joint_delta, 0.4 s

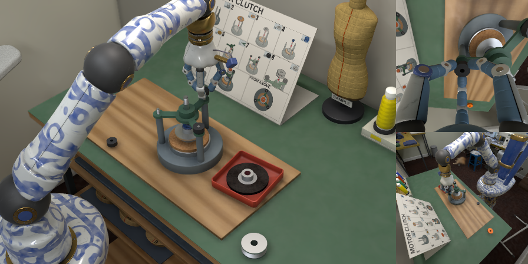R joints 27 38 46 72 -26 81 -141, 589 2 968, 0 1 -100, -93 37 0, 24, tips 0 -19 146, 18 10 146, -17 10 146. Torso joints 427. Base. Camera -227 -881 1872, 50 56 -66, 71 -70 -5

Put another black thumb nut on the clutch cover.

R504498500503501499498484t500509496i490494495m510493495 B500500500
